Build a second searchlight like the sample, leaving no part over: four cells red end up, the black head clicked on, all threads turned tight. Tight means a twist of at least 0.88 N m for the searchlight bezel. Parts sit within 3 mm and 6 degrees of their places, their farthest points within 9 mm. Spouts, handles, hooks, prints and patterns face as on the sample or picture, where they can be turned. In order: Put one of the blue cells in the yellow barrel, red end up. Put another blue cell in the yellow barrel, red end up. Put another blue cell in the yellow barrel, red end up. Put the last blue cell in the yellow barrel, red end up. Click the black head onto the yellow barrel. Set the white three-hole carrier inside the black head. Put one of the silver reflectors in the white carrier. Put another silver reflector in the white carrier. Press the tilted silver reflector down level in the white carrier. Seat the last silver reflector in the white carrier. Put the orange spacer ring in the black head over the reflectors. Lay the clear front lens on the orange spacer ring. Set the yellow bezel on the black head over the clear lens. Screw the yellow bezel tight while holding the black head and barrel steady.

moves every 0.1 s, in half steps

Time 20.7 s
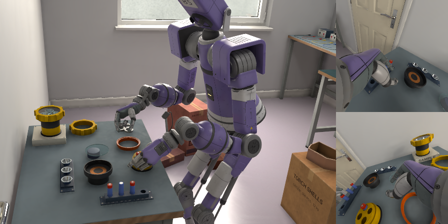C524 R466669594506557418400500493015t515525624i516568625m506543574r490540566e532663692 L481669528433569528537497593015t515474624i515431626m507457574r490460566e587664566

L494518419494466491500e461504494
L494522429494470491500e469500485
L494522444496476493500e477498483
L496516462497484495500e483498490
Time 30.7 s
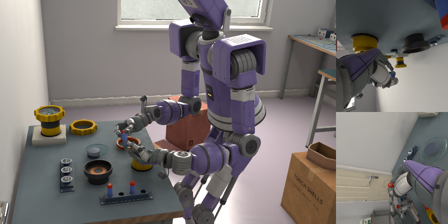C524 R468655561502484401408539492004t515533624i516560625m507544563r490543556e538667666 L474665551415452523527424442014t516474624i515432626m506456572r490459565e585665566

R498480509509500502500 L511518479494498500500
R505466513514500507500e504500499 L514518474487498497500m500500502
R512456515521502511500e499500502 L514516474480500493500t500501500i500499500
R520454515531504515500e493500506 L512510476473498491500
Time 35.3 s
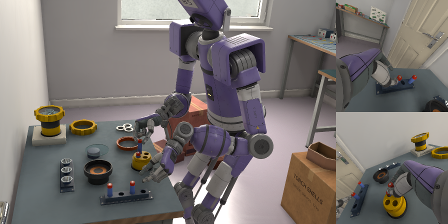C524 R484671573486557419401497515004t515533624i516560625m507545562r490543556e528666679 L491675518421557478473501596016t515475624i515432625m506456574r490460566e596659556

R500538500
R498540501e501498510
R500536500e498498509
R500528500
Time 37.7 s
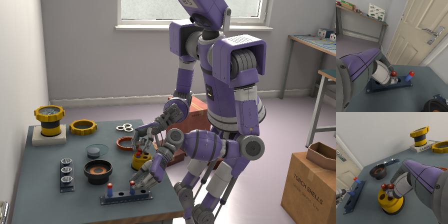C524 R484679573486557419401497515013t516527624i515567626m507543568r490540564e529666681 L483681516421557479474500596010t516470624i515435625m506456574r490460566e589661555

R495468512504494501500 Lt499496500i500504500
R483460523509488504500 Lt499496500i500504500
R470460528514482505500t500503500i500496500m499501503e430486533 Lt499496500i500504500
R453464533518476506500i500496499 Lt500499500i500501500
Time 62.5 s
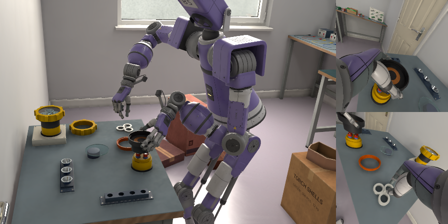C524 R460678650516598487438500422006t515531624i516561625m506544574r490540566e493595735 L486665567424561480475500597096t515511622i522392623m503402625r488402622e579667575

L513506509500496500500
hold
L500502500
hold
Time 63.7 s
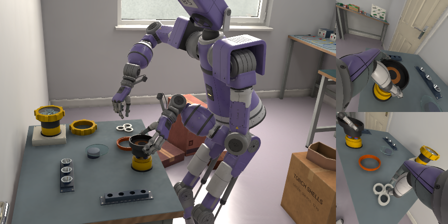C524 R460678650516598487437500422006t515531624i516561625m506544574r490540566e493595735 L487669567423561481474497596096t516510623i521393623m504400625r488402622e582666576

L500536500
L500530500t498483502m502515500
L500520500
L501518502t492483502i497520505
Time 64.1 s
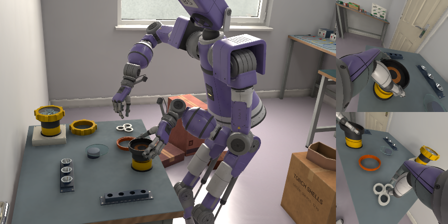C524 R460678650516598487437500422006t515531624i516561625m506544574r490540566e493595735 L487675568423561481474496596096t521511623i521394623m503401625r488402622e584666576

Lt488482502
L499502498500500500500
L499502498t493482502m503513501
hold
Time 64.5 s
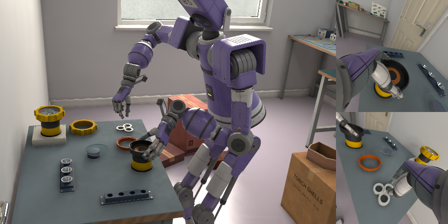C524 R460678650516598487437500422006t515531624i516561625m506544574r490540566e493595735 L487675568423561482474496596096t516512623i521393624m503401626r488402622e584666576

hold
L500504500t495470502i498526505m503516500
L500510500t495467502i498528505m503517500e498500492
L499514498t495466501m503518499
L499518498
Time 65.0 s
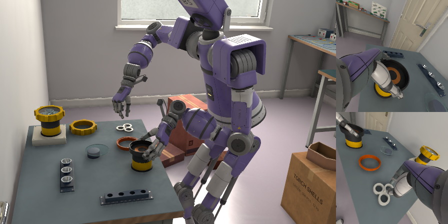C524 R460678650516598487437500422006t515531624i516561625m506544574r490540566e493595735 L487676568422560482474496596096t516511623i522394624m504401626r488402622e584666575

L498522499
L498524499t499460501i498526505m500514499
L497528497
L497532497
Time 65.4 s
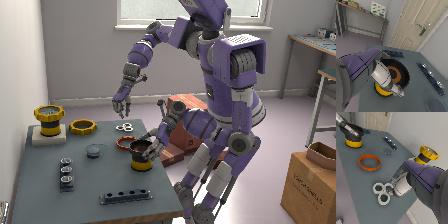C524 R460678650516598487437500422006t515531624i516561625m506544574r490540566e493595735 L487676568422560482474495597096t521510623i525392623m504404625r488402622e585666575

L497534495
L495536495t494461500i495527505
L495540495
L497502497500500500500
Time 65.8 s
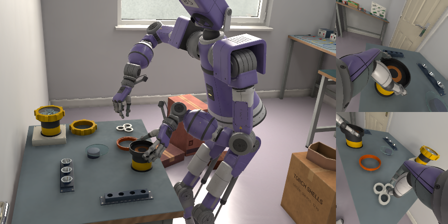C524 R460678651516598487437500422006t515531624i516561625m506544574r490540566e493595735 L487677568421559482475496597095t528508623i528391622m504405625r488402622e586666575

L495498495501498498500
hold
L497506495499498498500t496463500
hold
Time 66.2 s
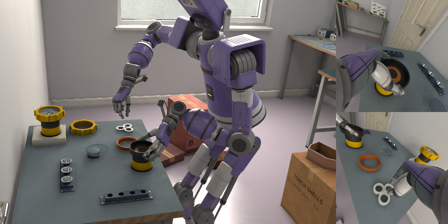C524 R460678650516598487438500422006t515531624i516561625m506544574r490540566e493595735 L487676569422560482475495597094t522507624i524391622m502404625r488402622e585666575

hold
L498500499500500500500t499463500
hold
L498502499
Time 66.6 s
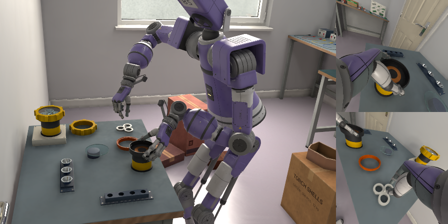C524 R460678650516598487438500422006t515531624i516561625m506544574r490540566e493595735 L487676568422560483475495597094t521507624i524392622m502405625r488402622e586666575

hold
R500502500 L500500500500500500500
Lt501464500
hold
hold
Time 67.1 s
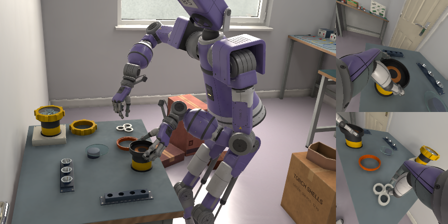C524 R460679650516598487437500422006t515531624i516561625m506544574r490540566e493595735 L487676569421560483475495597094t522507624i524391622m502404625r488402622e586666575

hold
L500500500t502464500m502511500
hold
hold
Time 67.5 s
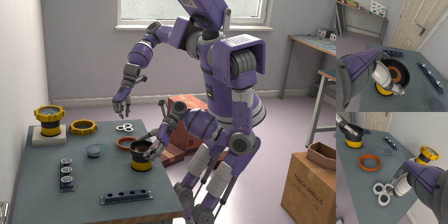C524 R460679650516598487437500422006t515531624i516561625m506544574r490540566e493595735 L487676569421560483475495597094t523507624i524392623m501405625r488402622e586666575

hold
R500510500 Lt501477502i498517505m501507500
R502522499 Lt500494501i500504501m500502500
R503534497 Lt500501500i500499500m500499500r500499500
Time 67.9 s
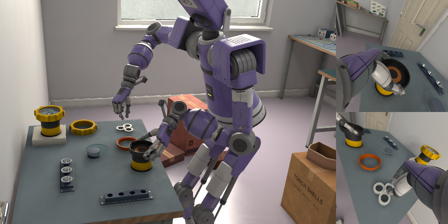C524 R460681650516598487437500422006t515531624i516561625m506544574r490540566e492596735 L487676569421560483475495597095t524507624i524391622m501405625r487402622e586666575

R505544497 Lt499501500i500499499m500498500r500498500
R505544497 Lt499501500i500499499m501498500r500497500
R505536497t500502500i500498500 Lt499501500i500499499m500497500r500497500
R501522498t500504500i500496500 Lt498505499i499493496m501490500r500493499
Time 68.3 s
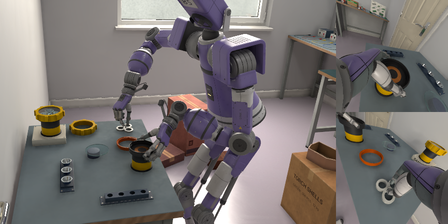C524 R461689649516598487438500422006t515532624i516561625m506544574r490540566e492603733 L487676569422560483475495597096t523511623i524389621m501402625r487400622e586666575

R502512499 Lt494513494i498488491m502481494r501489497
R500506500t500503500i500496500 L499502496498498499500t493513493m503480493r500485494
Rt500503500i500496500 L499502496497498497500t494508495i498495496m502490495r500489495
Rt500503500i500496500 L506492498i499500500
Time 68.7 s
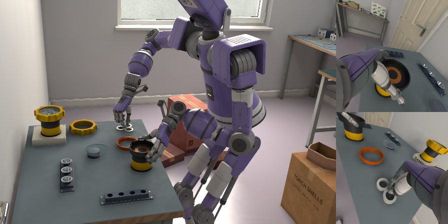C524 R461691649516598487438500422000t515535624i516556625m506544574r490540566e492604733 L487677568422560482474496597096t516524617i522378613m504382619r487385617e585666576

Rt500499500i501496500 L513478501t500499500i499503502m500502500
Rt500501499i500498499 L512468497499502498500i500504503
Rt501506498i501495498m500500499r500501499 L499464490499504498500t500499500i500504503
Rt501512497i501492497m500500497r500500497 L475468474499508496500t500499500i500504503
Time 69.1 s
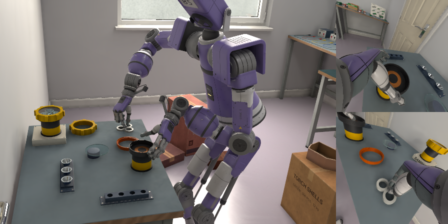C524 R461691649516598487437500422000t515535624i516554625m506544574r490540566e492604733 L489671567423561483475497597096t516523617i521381616m504384619r487383616e586666576

Rt501512497i502491497 L450476457498514494500e455502460
Rm500500497r500500497 L429484442498518494500e444498444
Ri502489496m500500497r500500497 L418492432498520494500i500501501e441492441
Rt501509497i501491496m500500497 L414498429498520492500e441486441
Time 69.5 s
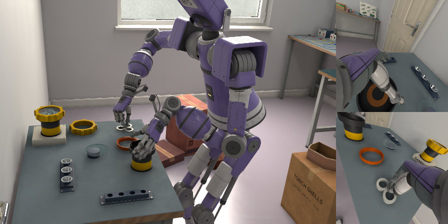C524 R461691649516598487437500422000t515537624i517554625m506544570r490540562e492604733 L476667556424564491487498599096t516522617i521384618m504384619r487383616e575666566

Rt500505498i500495498m500500497r500500497 L411504428498520492500t499500500e439482441
Rt500504499i500496499m500500497r500501498 L412510430500520492500e442480443
Rm500500497 L412516432500520494500e445476446
R500500500t501506498i501495498r500502499 L415520433498520494500e448472451
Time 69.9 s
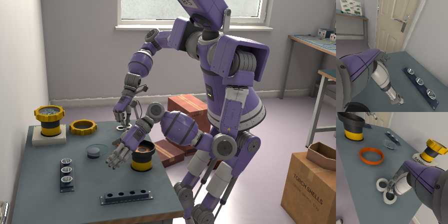C524 R461691649516598487437500422000t515536624i516554625m506544567r490541559e492604733 L457669542427569502502499600096t515522617i521385618m504384619r487383616e563661554

Rt501507498i501494498 L415528433498520492500e447468454
Rt501505499i501496499 L417538435498520492500
L419544436498520492500
Rm500500501r500500501 L432548443498518494500
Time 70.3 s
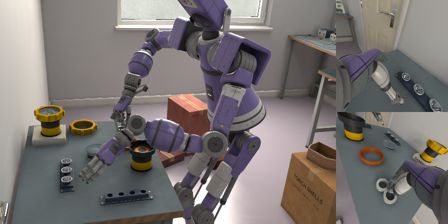C524 R461691649516598487437500422000t515536624i517554626m506544566r490542558e492604733 L439676528432573511516500599096t515522617i521385618m504384619r487383616e551655545

L443548457499516496500
L461540471499512496500
L477526483499506496500
L490514492499502498500
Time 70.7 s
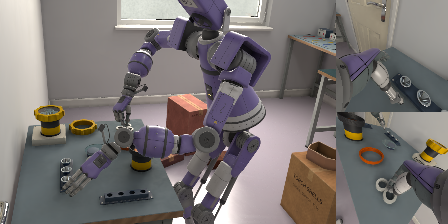C524 R461691649516598487437500422000t515537624i517555626m506544567r490542559e492604733 L431684521435575517525500597096t515522617i521385618m504384619r487383616e543650543

hold
hold
hold
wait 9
Lm500501501
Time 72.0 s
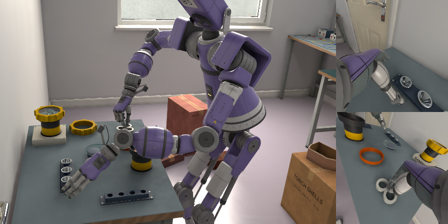C524 R461691649516598487437500422000t515537624i517555626m506544567r490542559e492604733 L430684521436575517525500597096t515522617i521385618m504384619r487383616e543650543

Lt500498502i498503502m500517502r500509503
Lt500495504i496506504m501552491r500536502
Lt501492505i495509505m502567467r502571476
Lt500492504i496508504m502551457r502566456
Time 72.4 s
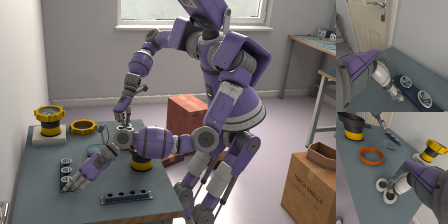C524 R461691649516598487437500422000t515537624i517555626m506544567r490542559e492604733 L430684521436575517525500597084t515516621i517391622m505444602r487439609e543650543

Lm502524466r503539454
Lm501506485r502510473
Rt502505498r500499500 Lm500502493
Lr500500494
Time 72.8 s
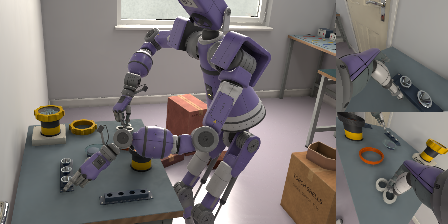C524 R461691649516598487437500422000t515537624i517555626m506544567r490542559e492604733 L430684521436575517525500597072t515513623i516395624m506456576r490461571e543650543

R499496498 Lt500494501i500505501m500500497r500499495
R499490496 Lt500489502i500510502
R499472488500502500500 Lt500489501i500511501
R498452476500504500500 Lt500487500i500513500
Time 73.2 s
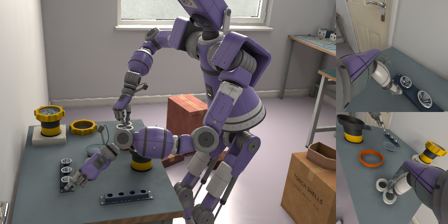C524 R461688648516598487437500422000t516537624i517555626m506544567r490541559e492603733 L430684521436575517525500597058t515503625i516404626m506456574r490460566e543650543

R491438459500506500500 Lt500489500i500511500
R483432442500508500500 Lt500489500i500512500
R479434427500510500500 Lt500497500i500503500
R478442415500510500500 Lt500493500i500506500m500500499r500500499
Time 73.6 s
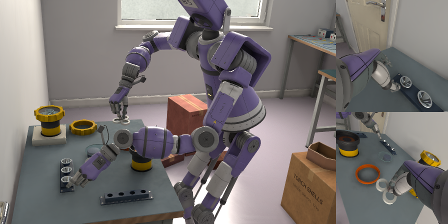C524 R458674637515598486433500426000t516537624i517555626m506544567r490541559e489606730 L430684521436575517525500597039t515491625i516417625m506456574r490460566e543650543

R484452405500510500500 Lt500497500m500501500r500501500
R494460398500508500500 Lt500496500m500501500r500501500
R506468395500508500500e452572411 Lt500501500i500501500m500500501r500500501
R519474396500508500500e456566402 Lt500496500i500505500m500499499r500499499
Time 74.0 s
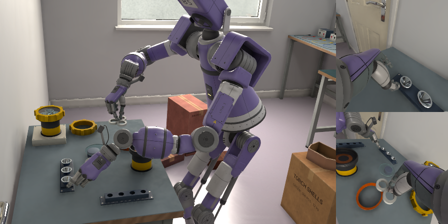C524 R457665613515598485428500431000t516537624i517555626m506544567r490541559e479622715 L430684521436575517525500597035t515488625i516420626m506457574r490460566e543650543

R531480397500510500500e463562396 Lt500499500i500501500m500499500r500499500
R544484400500510500500e471558390 Lt500498500i500503500
R554488405501508502500i501494498e482550389 Li500498500
R564494411501508502500t501506498i501493497e494546390
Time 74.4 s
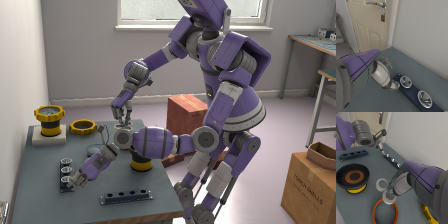C524 R465662595514598485424501435000t516537624i517555626m506544567r490541559e473634691 L430684521436575517525500597032t515486625i516423626m506456574r490459566e543650543

R571500415500510500500t501507498i501492497m500500499r500501499e504544389
R576506418498512501500t501506499i501494498m500500498r500501498e515542389
R567512425498512501500t501508498i501493497e520536400
R556516430500510500500t501509498i501492497m500500498r500501498e524528409
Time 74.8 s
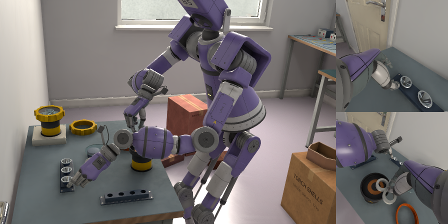C524 R482663575512598483418500443000t516537624i517554625m506544565r490542557e476643669 L430685521436575517525500597032t515486625i516421626m506456574r490459566e543650543

R540516440500506500500t501510497i501491496e523518428
R521512460500504500500t501508497i501492497m500501498e516508457
R509510479t501505499i501495499m500500499
R504504491t500504499i500496499m500500501r500499501
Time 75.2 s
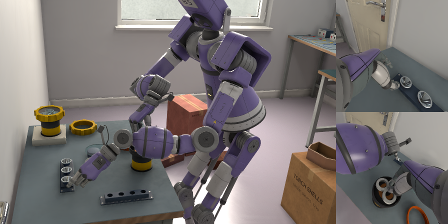C524 R486666568511598483416500445000t516537624i516554625m506545563r490543556e479645658 L430684521435575517525500597032t515486625i516421626m506456574r490459566e543650543

Rm500499502r500499502
Rm500500503
Ri501495498m500500502
hold
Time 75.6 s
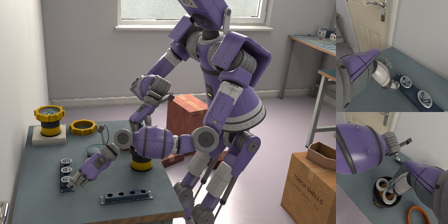C524 R486666568512598483416500445000t516536624i516554625m506544566r490542558e479646657 L430684521436575517525500597032t515486625i516421626m506456574r490459566e543650543

hold
R499500502
R499502502498500501500
R497508503
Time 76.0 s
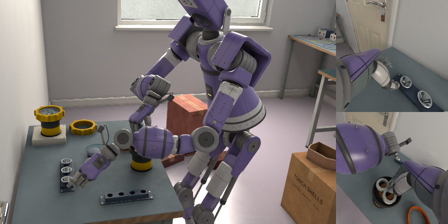C524 R486666568511598482417500445000t516536624i516554625m506544566r490542558e479646658 L430684521436575517525500597032t515486625i516421626m506456574r490459566e543650543

R497514503499500502500
R498522501499500502500
R500524500
R500520500
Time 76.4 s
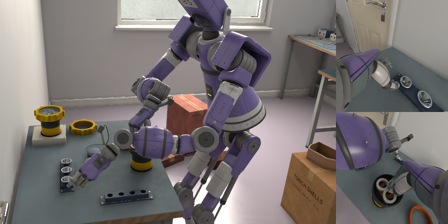C524 R486670568510598481417498445000t516536624i516554625m506544566r490542558e481647660 L430684521436575517525500597032t515486625i516421626m506456574r490459566e543650543

R500510500
hold
hold
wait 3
Rt500502499i500498499
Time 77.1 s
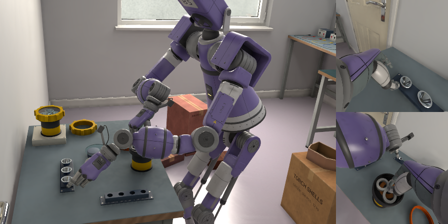C524 R486671568510598481417498445000t516536624i516554625m506544566r490542558e481647661 L430684521436575517525500597032t515486625i516421626m506456574r490459566e543650543

Rt500499500i500499500
Ri500501500
Rt500499500i500502500
Rt500498500i500503500
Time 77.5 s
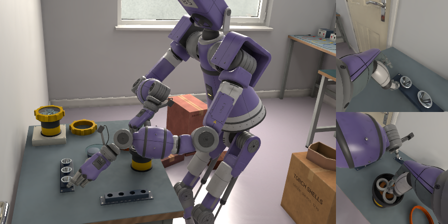C524 R486671568510598481417498445001t515535625i516556625m506545566r490542558e481647661 L430684521436575517525500597032t515486625i516421626m506456574r490459566e543650543

Rt500497500
Ri499504500m500500501r500500501
Rm500499503r500499504
Ri499503500m500499505r500499505
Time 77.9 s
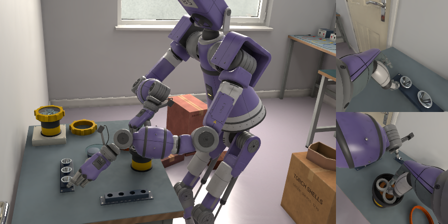C524 R486671568510598481417498445005t515532625i516559625m506544568r490541561e481647661 L430684521436575517525500597032t515486625i516421626m506456574r490459566e543650543

Rm500499505r500499505
Rr500499504
R500496500m500500502
R498490501m500500502
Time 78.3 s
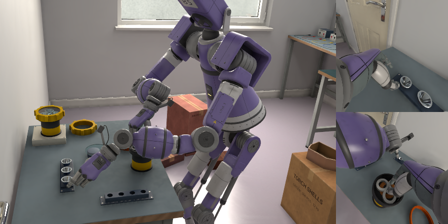C524 R486671568510598481417498445005t515532625i515561625m507543573r490540565e481647661 L430684521436575517525500597032t515486625i516421626m506456574r490459566e543650543

R494480502498502501500
R480474503496506499500 L499498504
R460474504491514498500 L496494509500498500500
R437482506487520499500t500495500i500506500e489492519 L490496519500494500500
